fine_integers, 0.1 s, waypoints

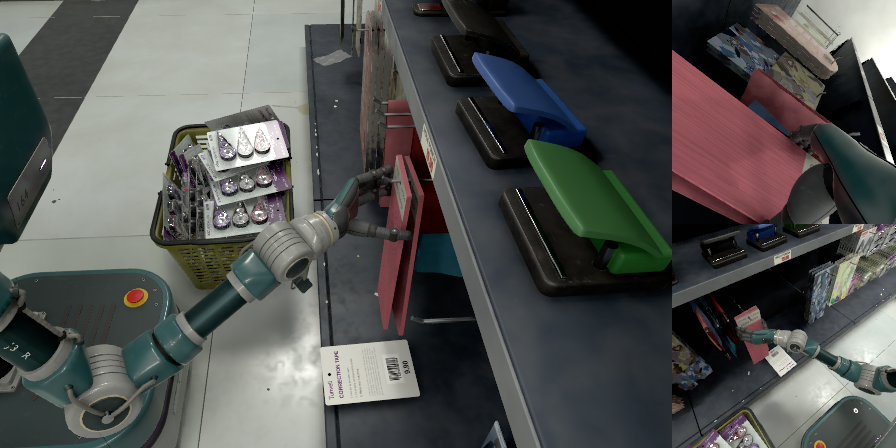R 638 79 381, 100 -2 -2, 2 100 0, 96, tips 17 -11 123, 21 106 123, 4 104 124, -13 104 120, -30 104 103. Camera 481 -536 963, 6 71 -70, 100 -7 1
63841,7898,38072,126,15859,-130,9600,1685,-1087,12252,2106,10594,12250,391,10359,12372,-1328,10436,12033,-2951,10355,10273

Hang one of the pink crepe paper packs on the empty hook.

63597,7955,38010,201,16085,-122,8579,1618,-390,12407,2176,10370,12325,396,10157,12399,-1235,10188,12082,-3027,10661,10050
